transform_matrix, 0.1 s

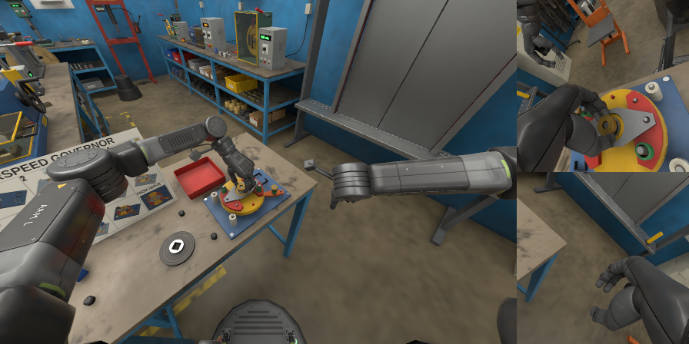R 400 -253 114, 0 -1 -100, 75 -67 0, 31, tips 15 24 124, 24 70 126, 6 70 125, -10 40 66, -22 39 60. L 481 61 97, 2 1 -100, 52 85 2, 26, tips 15 -26 125, 24 -68 125, 6 -67 125, -10 -43 56, -22 -42 51. Base. Head 0 45. Camera 75 -1 578, 70 0 -71, 0 -100 0
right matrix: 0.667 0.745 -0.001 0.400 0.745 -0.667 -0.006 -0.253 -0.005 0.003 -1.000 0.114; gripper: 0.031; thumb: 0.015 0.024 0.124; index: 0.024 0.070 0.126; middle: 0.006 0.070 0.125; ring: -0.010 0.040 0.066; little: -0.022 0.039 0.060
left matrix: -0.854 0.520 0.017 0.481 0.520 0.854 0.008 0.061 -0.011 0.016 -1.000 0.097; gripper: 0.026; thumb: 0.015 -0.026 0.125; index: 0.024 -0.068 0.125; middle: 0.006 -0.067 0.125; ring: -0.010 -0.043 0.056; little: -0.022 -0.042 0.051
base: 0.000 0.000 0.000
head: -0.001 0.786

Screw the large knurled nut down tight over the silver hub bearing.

right matrix: 0.666 0.746 -0.001 0.400 0.746 -0.666 -0.004 -0.254 -0.003 0.002 -1.000 0.113; thumb: 0.014 0.024 0.125; middle: 0.006 0.069 0.125; little: -0.021 0.039 0.059
left matrix: -0.472 0.881 0.020 0.480 0.882 0.472 0.007 0.060 -0.003 0.021 -1.000 0.096; gripper: 0.025; thumb: 0.015 -0.025 0.125; index: 0.024 -0.069 0.125; middle: 0.006 -0.068 0.125; ring: -0.011 -0.043 0.056; little: -0.021 -0.041 0.052
